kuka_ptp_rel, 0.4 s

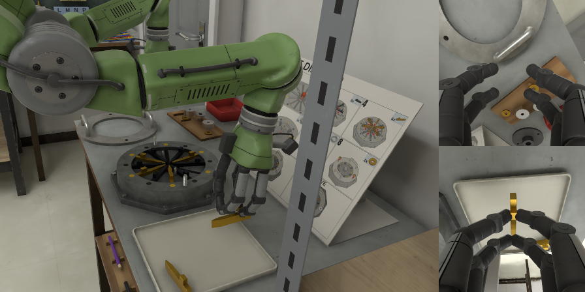R joints -4 -7 58 44 128 136 -143, 470 -175 82, -21 -3 -98, 10 -100 1, 2, tips 18 -6 146, 18 11 146, -18 4 145, -18 -5 145. L joints 26 -12 49 71 128 137 -19, 437 370 110, 0 0 -100, 52 85 0, 34, tips 18 25 147, 18 -25 147, -18 -25 147, -18 25 147. Torso joints 817. Base. Camera 257 -685 472, 30 84 -44, 95 -31 6

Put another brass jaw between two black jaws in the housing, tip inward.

R: PTP_REL {A1 -13.34, A2 -2.02, A3 8.07, A4 -6.10, A5 -3.28, A6 2.06, A7 -10.06}
R: GRIP(0.0)
L: PTP_REL {A1 -0.07, A2 1.22, A3 -2.69, A4 1.62, A5 -0.25, A6 0.31, A7 -0.16}
L: GRIP(33.7)
SET_torso({t1 3.1})
